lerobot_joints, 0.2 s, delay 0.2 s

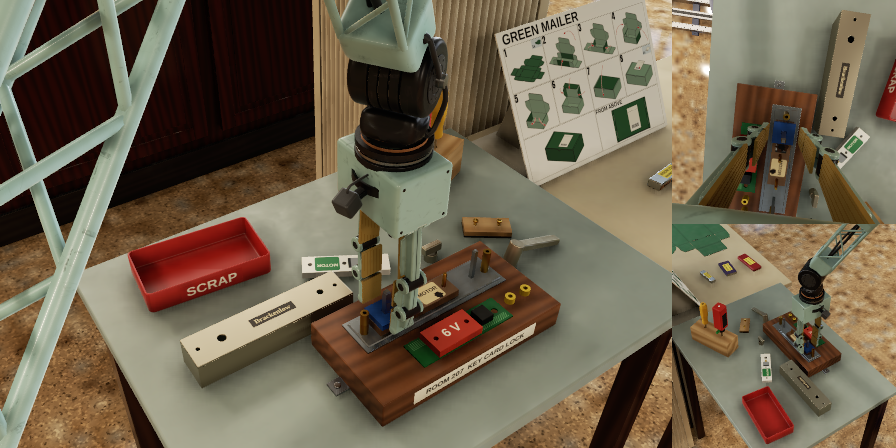R joints -31 42 108 -1 30 30, 664 381 92, 0 0 -100, -3 100 0, 58. Torso joints 152. Base. Camera 241 -161 778, 42 66 -63, 84 -54 0
{"j1.pos": -31.1, "j2.pos": 41.7, "j3.pos": 108.3, "j4.pos": -0.6, "j5.pos": 30.0, "j6.pos": 29.8, "grip.pos": 33, "t1.pos": 152.0, "forward.pos": 0.0, "left.pos": 0.0, "turn_left.pos": 0.0}

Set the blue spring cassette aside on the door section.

{"j1.pos": -30.9, "j2.pos": 42.0, "j3.pos": 108.3, "j4.pos": 0.0, "j5.pos": 29.7, "j6.pos": 29.4, "grip.pos": 33, "t1.pos": 152.1, "forward.pos": 0.1, "left.pos": -0.1, "turn_left.pos": 0.0}
